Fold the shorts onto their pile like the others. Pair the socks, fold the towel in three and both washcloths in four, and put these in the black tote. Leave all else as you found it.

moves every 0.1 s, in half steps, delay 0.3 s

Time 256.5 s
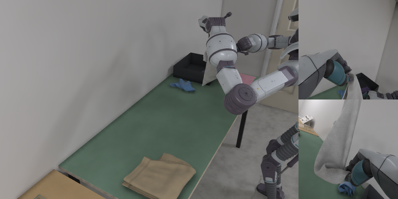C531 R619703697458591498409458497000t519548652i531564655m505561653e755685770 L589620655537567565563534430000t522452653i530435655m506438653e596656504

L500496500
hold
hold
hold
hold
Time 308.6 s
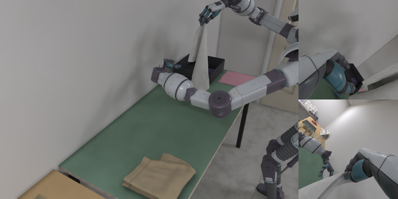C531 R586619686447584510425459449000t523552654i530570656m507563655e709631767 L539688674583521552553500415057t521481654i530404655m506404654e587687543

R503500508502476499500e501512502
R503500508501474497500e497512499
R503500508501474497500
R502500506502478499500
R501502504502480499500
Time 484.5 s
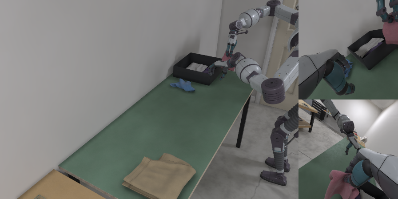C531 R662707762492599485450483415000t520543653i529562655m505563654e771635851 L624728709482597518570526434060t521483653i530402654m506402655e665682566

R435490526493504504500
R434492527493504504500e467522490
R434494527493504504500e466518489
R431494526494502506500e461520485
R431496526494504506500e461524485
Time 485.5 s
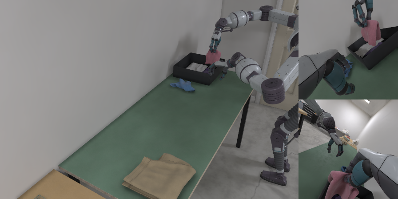C531 R630703773485596475448471420000t520543653i529562655m505563654e755646845 L624728708482597518570525434060t521483653i530402654m506402655e665682566

R427508531493500504500e448532467
R427514531492500505500e445534464
R428518528493502507500
R429516527494502506500e445542457
R435522526494502506500e445552452
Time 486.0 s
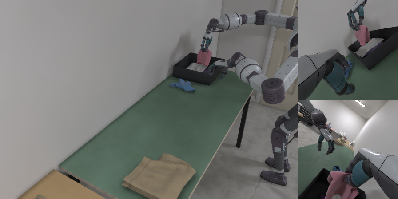C531 R613703780481593470449464422000t520544653i529562655m505563654e743653839 L624728709482597518570526434060t521483653i530402654m506402655e665682566

R440524522493502504500e447546451
R450524518494502506500
R457528511494500506500
R468534506493500507500e468546459
R475544502490502507500
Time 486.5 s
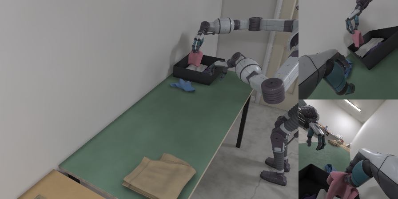C531 R595708787477590463450457425000t520544653i529562655m505563654e729664827 L624728709482597518570525434060t521483653i530402654m506402655e665682566

R478562500490502507500
R480570499491500508500
R486578497491500508500
R493576500492502505500
R499566506493502504500
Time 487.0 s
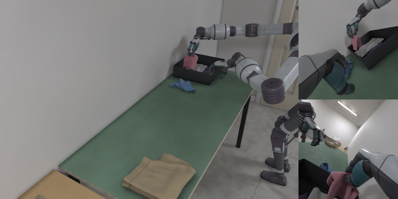C531 R587718788472586457453448429000t520544653i529562655m505563654e720675817 L624728709482597518570525434060t521483653i530402654m506402655e665682566

R506554513
R509542513499500503500
R510530512
R506516506500500500500
R502508503
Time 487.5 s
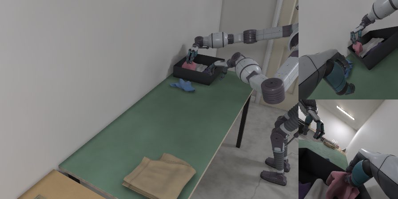C531 R585735789468581451455442432000t520544653i529562655m505563654e715685806 L624728708482597518570526434060t521483653i530402654m506402655e665682566

hold
hold
hold
R502500503
R505502508
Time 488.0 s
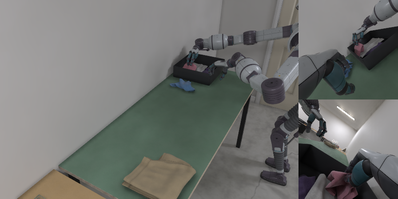C531 R586739790468581451455441432000t520544653i529562655m505563654e715687805 L624728709482597518570526434060t521483653i530402654m506402655e665682566

R509504513
R511506517
R514506522
R515508523502500499500
R516506525
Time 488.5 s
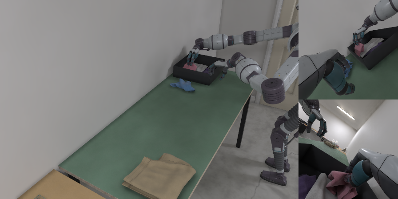C531 R587739792468581451455441432000t520544653i529562655m505563654e716687806 L624728708482597518570526434060t521483653i530402654m506402655e665682566

R515504523
R516504525502500499500
R515506523
R515504523503500498500
R515504523
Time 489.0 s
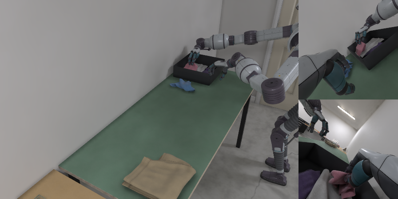C531 R591741798468582452455442432000t520544653i529562655m505563654e718687808 L624728708482597518570526434060t521483653i530402654m506402655e665682566

R516502525503500498500e511490517
R517504522502500496500e508490516
R514502522503500498500
R515504519
R511502517502500499500
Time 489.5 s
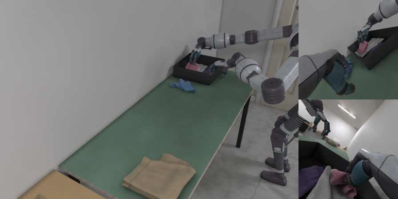C531 R595742804469583454454445431000t520544653i529562655m505563654e721687812 L624728708482597518570526434060t521483653i530402654m506402655e665682566

R508500512
R503500505
hold
hold
hold
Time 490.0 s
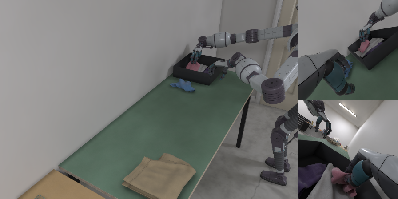C531 R598743808471584455453446430000t520544653i529562655m505563654e723686814 L624728709482597518570526434060t521483653i530402654m506402655e665682566

hold
R502500503502500499500
R505500508
R509500513502500499500
R511502517502500499500
R513502520503500498500
R514502522
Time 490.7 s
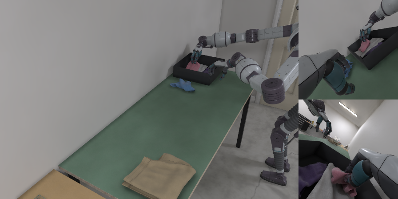C531 R599743809471585456453447429000t520544653i529562655m505563654e723686815 L624728708482597518570526434060t521483653i530402654m506402655e665682566

R515502523503500498500
R515502523
R514502522503500498500
R514502522503500498500
R513502520503500498500
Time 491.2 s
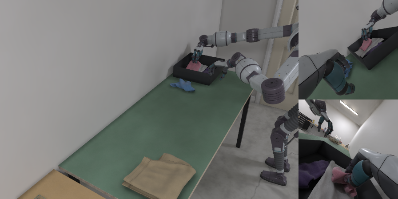C531 R602743815472587458452450428000t520544653i529562655m505563654e725686817 L624728709482597518570526434060t521483653i530402654m506402655e665682566

R513500520
R510502515502500499500
R508502512
R503500505502500499500m502488494
hold
